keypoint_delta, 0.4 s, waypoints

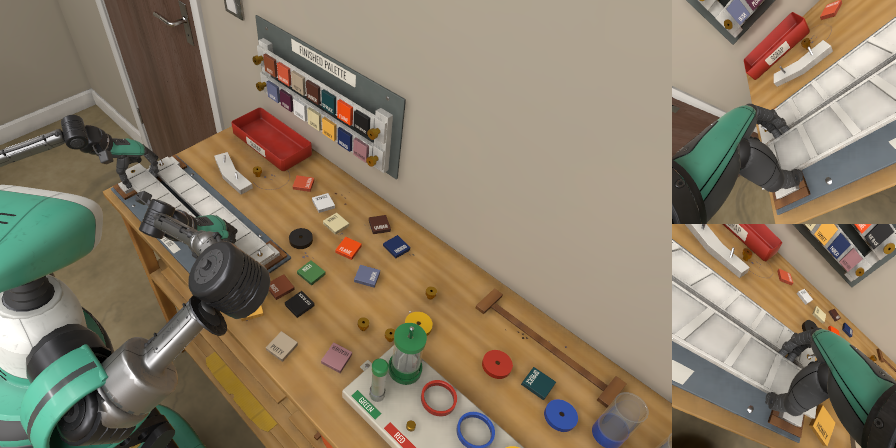R -293 977 828, 0 100 1, 73 0 68, 55, tips 16 12 124, 24 82 125, 7 82 125, -10 43 56, -22 42 51. L -526 976 1082, 0 100 0, -73 0 -68, 55, tips 16 -11 125, 24 -81 126, 7 -80 125, -10 -43 56, -22 -42 51. Base. Camera 1042, -1 73 68, 100 1 0

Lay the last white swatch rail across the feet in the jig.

R501502499510501511488501490t500520497i499491499m500488498r500499501l500500500 L500502500510501511487501490t501480498i499508499m500511498r500500500l500500500 B500500500
